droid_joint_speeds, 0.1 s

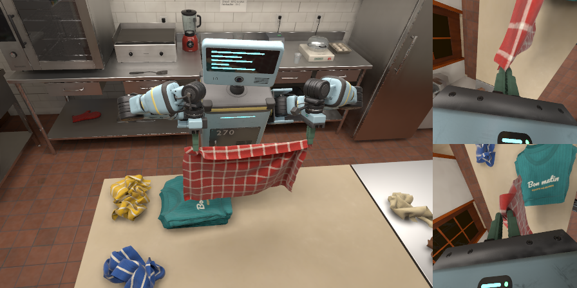R joints 141 46 -83 107 109 -106 -26, 408 -217 1325, 32 -1 -95, -95 -1 -32, 12. L joints 144 49 -87 108 -70 105 -28, 405 236 1323, 31 1 -95, -95 0 -31, 2. Torso joints 490. Base. Camera 1152 -237 2004, -74 10 -67, 11 99 3

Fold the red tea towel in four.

[0.00, -0.02, 0.00, -0.01, 0.00, 0.00, 0.01, 0.94, 0.00, 0.02, 0.00, 0.00, 0.00, 0.00, -0.01, 1.00, 0.000, 0.000, 0.142, 0.00]
